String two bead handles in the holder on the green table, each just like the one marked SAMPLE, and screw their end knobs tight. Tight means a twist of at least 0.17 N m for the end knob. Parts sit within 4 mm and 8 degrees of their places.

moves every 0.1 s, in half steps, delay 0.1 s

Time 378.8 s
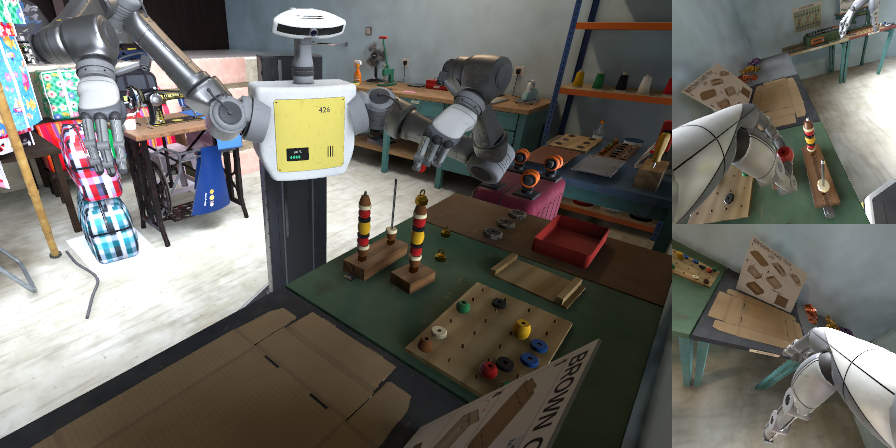C526 R398555433500600500535500406104t509490633i525612635m507613635r489613631e360483535 L546565457470594518553501585011t517467622i518430623m507451567r489454560e610579520

L474518525503510504500
L488512512
hold
Lt500494498
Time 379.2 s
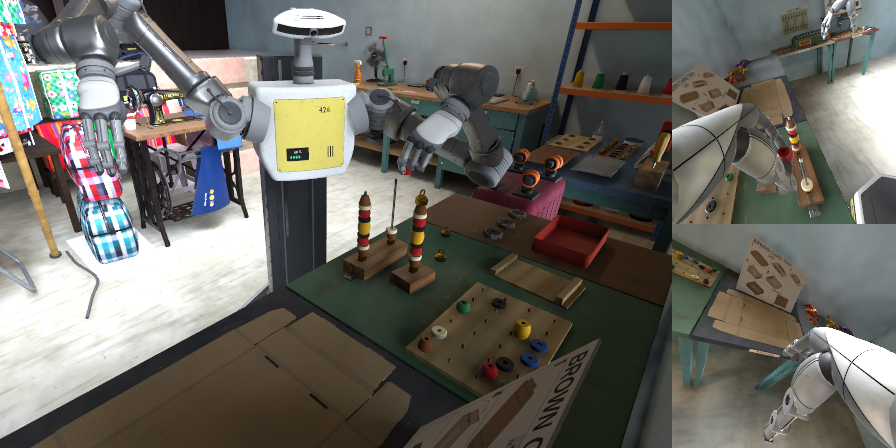C526 R398555433500600500535500406104t509490633i525612635m507613635r489613631e360483535 L541569461471593521558500582011t517467622i518430623m507451567r489454560e610583521

Lt500494498
Lt500494498
Lt500494499
Lt500494499
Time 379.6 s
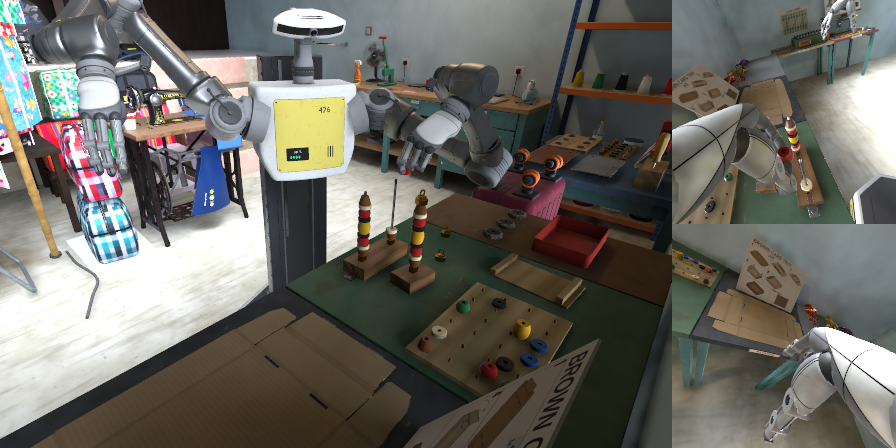C526 R398555433500600500535500406104t509490633i525612635m507613635r489613631e360483535 L541569462470593521558500582011t517467622i518430623m507451567r489454560e610583521

Lt500494499i501507498
Lt500494498
L494498508t500494498
L487500514t500493498i501506498
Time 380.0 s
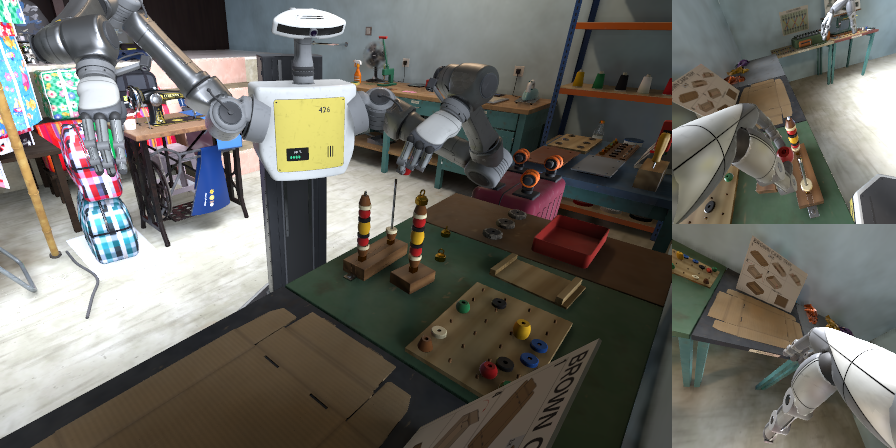C526 R398555433500600500535500406104t509490633i525612635m507613635r489613631e360483535 L541569462470593521558500582011t517468622i518430623m507451567r489454560e610583521

L481506517t500494498
L478510518t500494498
L485512513t500494499
L495514506t500494499
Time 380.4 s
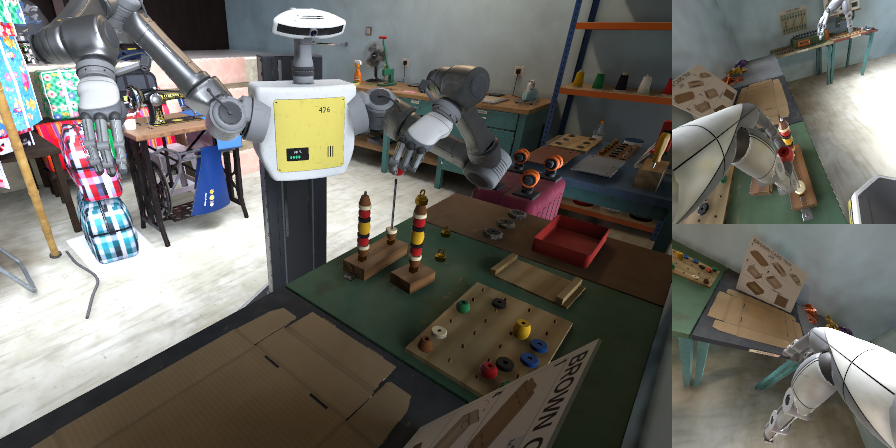C526 R398555433500600500535500406104t509490633i525612635m507613635r489613631e360483535 L537570464470593521558500582011t517468622i518430623m507451567r489454560e609584521

Lt500494499
Lt500493498
Lt500493498
Lt500493498
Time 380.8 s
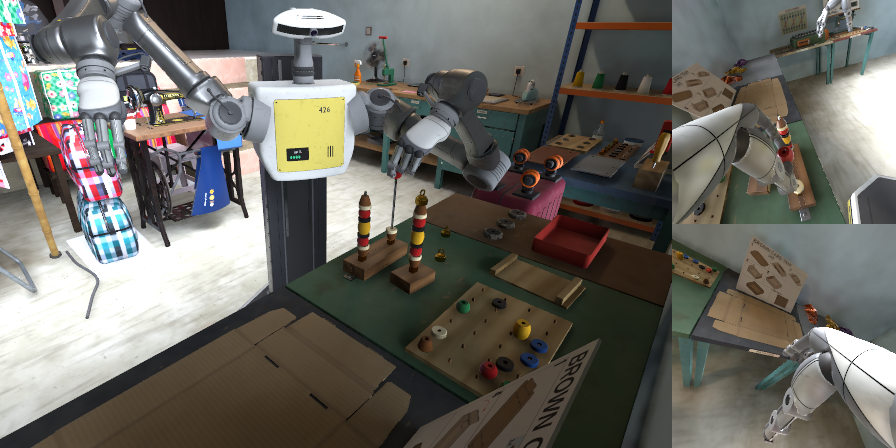C526 R398555433500600500535500406104t509490633i525612635m507613635r489613631e360483535 L537572465470593521558500582011t517468622i518430623m507451567r489454560e609586522

Lt500494498
Lt500494498
Lt500494498
L501502503t500494498
L501504503t500494498
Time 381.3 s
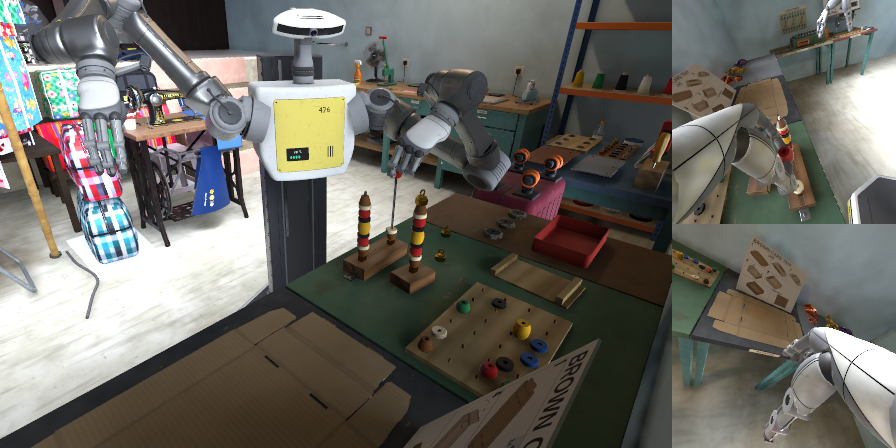C526 R398555433500600500535500406104t509490633i525612635m507613635r489613631e360483535 L537572465470593521558500582011t517468622i518430623m507451567r489454560e609586522

L501506503t500494498
L501508503t500494499
L501514503t500494499
L501522503t500494499
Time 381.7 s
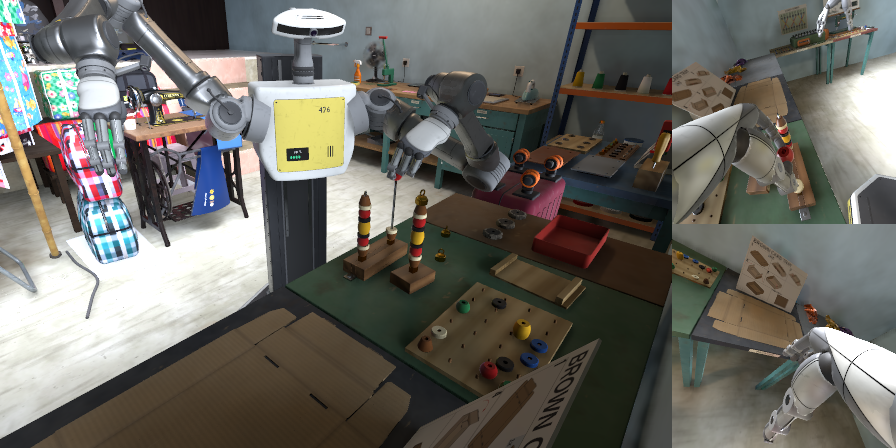C526 R398555433500600500535500406104t509490633i525612635m507613635r489613631e360483535 L537573465470593521558500582011t517468622i518430623m507451567r489454560e609587523

L501542503t500493498
L501562503t500493498
L501578503t500493498e488558530
L501588503t500494498e485564535
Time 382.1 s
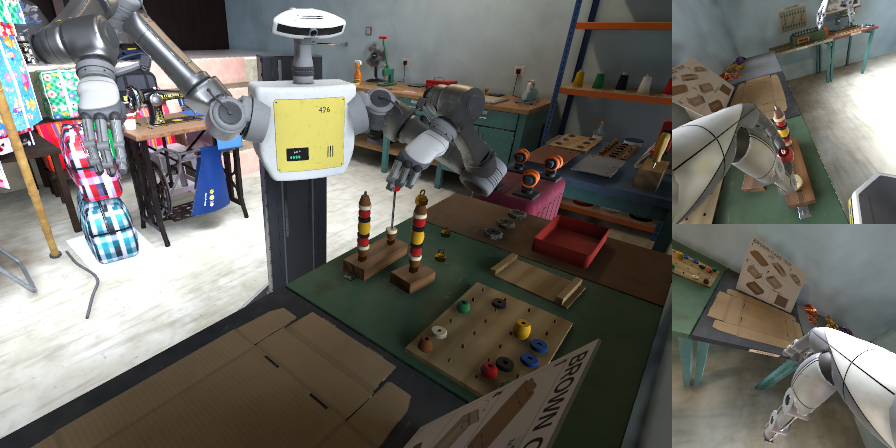C526 R398555433500600500535500406104t509490633i525612635m507613635r489613631e360483535 L537582465470593521558500582011t517468622i518430623m507451567r489454560e609592526

L501588503t500494498e487558536
L501580503t500494498e488550534
L501558503498500499500t500494498
L501538503t500494498
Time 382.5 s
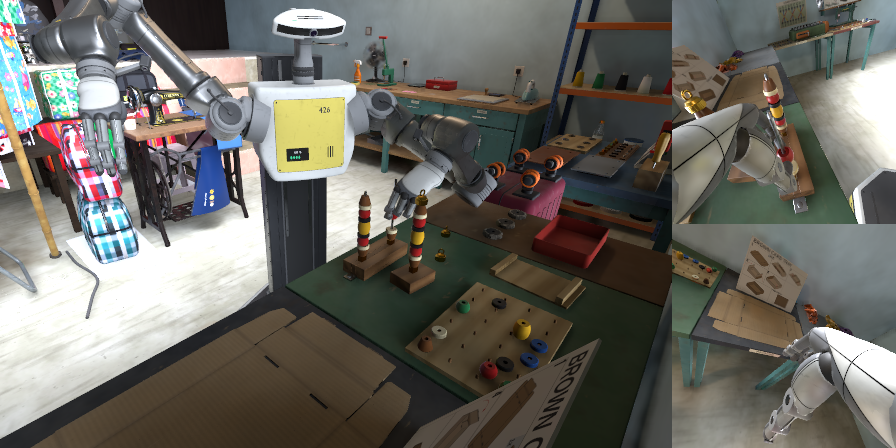C526 R398555433500600500535500406104t509490633i525612635m507613635r489613631e360484535 L537598465470593521558500582011t517468622i518430623m507451567r489454560e606605533

Lt500494499
L499504502t500494499
Lt500494499
Lt500493498
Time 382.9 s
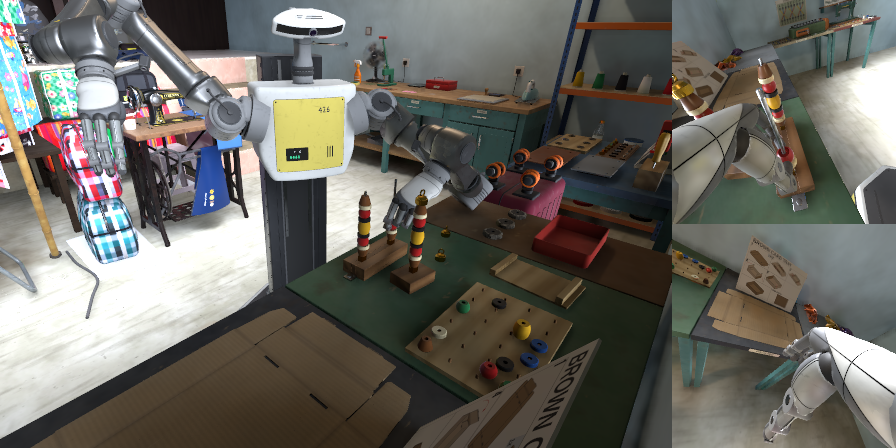C526 R398555433500600500535500406104t509490633i525612635m507613635r489613631e360483535 L537605464471593521558500582011t517468622i518430623m507451567r489454560e606607536

Lt500495498i501505498
Lt500498499i500502499
Lt500501500i500499500
hold
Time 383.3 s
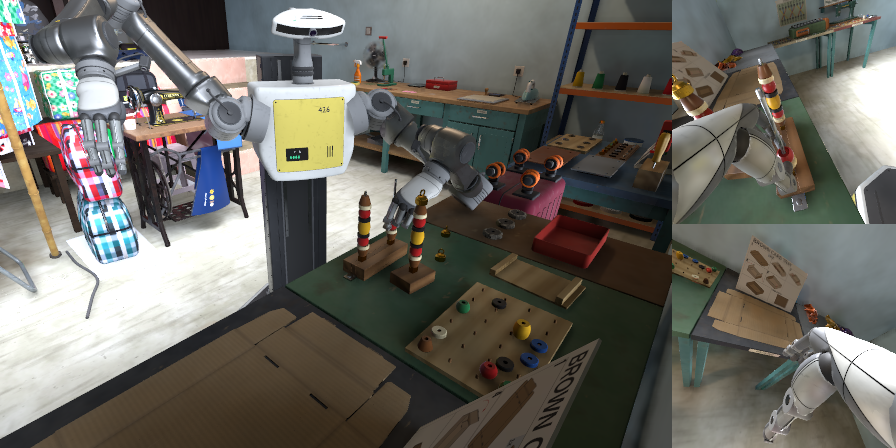C526 R398555433500600500535500406104t509490633i525612635m507613635r489613631e360483535 L537605464471593520558500582011t517468622i518430623m507451567r489454560e606607536

Lt500501500i500499500
Lt500501500i500499500
Lt500503500i500497500
Lt499506500i499495500m500501504r500501503
